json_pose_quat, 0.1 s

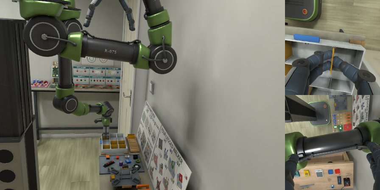R 274 -202 1619, 0 0 -100, 100 0 0, 126, tips 0 -75 146, 12 74 147, -12 74 147. L 304 485 847, 1 -9 -100, -2 100 -9, 0, tips 0 6 144, 12 -6 146, -12 -7 146. Base. Camera 235 -981 1625, 20 93 -30, 98 -18 8
{"right": {"position": [0.274, -0.202, 1.619], "rotation": [0.001, -0.707, -0.707, 0.001], "gripper": 0.126, "thumb": [0.000, -0.075, 0.146], "index": [0.012, 0.074, 0.147], "middle": [-0.012, 0.074, 0.147]}, "left": {"position": [0.304, 0.485, 0.847], "rotation": [0.002, -0.011, 0.999, -0.047], "gripper": 0.000, "thumb": [0.000, 0.006, 0.144], "index": [0.012, -0.006, 0.146], "middle": [-0.012, -0.007, 0.146]}, "base": [0.000, 0.000, 0.000]}

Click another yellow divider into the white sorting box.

{"left": {"position": [0.305, 0.485, 0.833], "thumb": [0.000, -0.015, 0.132], "index": [0.012, 0.013, 0.136], "middle": [-0.012, 0.011, 0.137]}}
